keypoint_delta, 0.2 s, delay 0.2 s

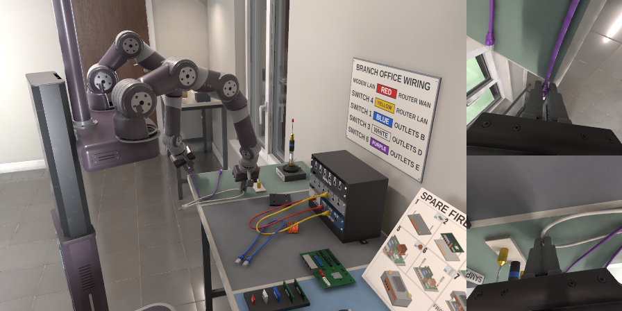R 24 706 1389, -13 91 40, -95 0 -30, 4. L -211 702 1578, 23 83 51, -88 40 -27, 12. Base. Camera 735, -1 38 93, 100 2 0

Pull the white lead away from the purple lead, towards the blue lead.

R499500481506500499514500506 L500500500510495503489505497 B500500500
